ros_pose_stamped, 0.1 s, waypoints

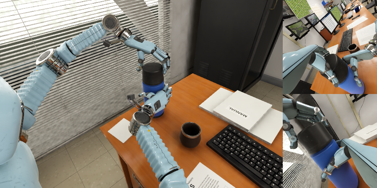R 693 148 141, 16 94 -30, 99 -16 3, 101, tips 17 32 127, 25 149 126, 7 150 127, -11 150 122, -27 143 106. L 697 149 257, -1 1 -100, -57 82 1, 99, tips 18 -33 126, 25 -149 126, 6 -148 127, -12 -142 122, -27 -141 107. Camera 294 -348 618, 45 66 -61, 78 -62 -9
right_pose: {position: {x: 0.6925, y: 0.1481, z: 0.1406}, orientation: {x: -0.606, y: -0.531, z: -0.459, w: 0.374}}
right_gripper: {position: 0.1010}
right_thumb: {thumb_x: 0.0170, thumb_y: 0.0321, thumb_z: 0.1271}
right_index: {index_x: 0.0251, index_y: 0.1490, index_z: 0.1261}
right_middle: {middle_x: 0.0068, middle_y: 0.1502, middle_z: 0.1265}
right_ring: {ring_x: -0.0111, ring_y: 0.1496, ring_z: 0.1219}
right_little: {little_x: -0.0274, little_y: 0.1431, little_z: 0.1057}
left_pose: {position: {x: 0.6968, y: 0.1491, z: 0.2570}, orientation: {x: 0.297, y: -0.955, z: -0.005, w: 0.001}}
left_gripper: {position: 0.0989}
left_thumb: {thumb_x: 0.0180, thumb_y: -0.0332, thumb_z: 0.1264}
left_index: {index_x: 0.0254, index_y: -0.1486, index_z: 0.1262}
left_middle: {middle_x: 0.0061, middle_y: -0.1485, middle_z: 0.1267}
left_ring: {ring_x: -0.0115, ring_y: -0.1420, ring_z: 0.1221}
left_little: {little_x: -0.0274, little_y: -0.1406, little_z: 0.1066}

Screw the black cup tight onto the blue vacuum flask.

right_pose: {position: {x: 0.6913, y: 0.1486, z: 0.1366}, orientation: {x: -0.599, y: -0.534, z: -0.462, w: 0.378}}
right_gripper: {position: 0.0861}
right_thumb: {thumb_x: 0.0150, thumb_y: 0.0546, thumb_z: 0.1285}
right_index: {index_x: 0.0235, index_y: 0.1207, index_z: 0.1301}
right_middle: {middle_x: 0.0066, middle_y: 0.1329, middle_z: 0.1281}
right_ring: {ring_x: -0.0103, ring_y: 0.1443, ring_z: 0.1231}
right_little: {little_x: -0.0254, little_y: 0.1372, little_z: 0.1084}
left_pose: {position: {x: 0.7008, y: 0.1474, z: 0.2532}, orientation: {x: 0.126, y: -0.992, z: -0.005, w: 0.000}}
left_gripper: {position: 0.0835}
left_thumb: {thumb_x: 0.0165, thumb_y: -0.0472, thumb_z: 0.1294}
left_index: {index_x: 0.0238, index_y: -0.1326, index_z: 0.1287}
left_middle: {middle_x: 0.0061, middle_y: -0.1380, middle_z: 0.1277}
left_ring: {ring_x: -0.0110, ring_y: -0.1385, ring_z: 0.1226}
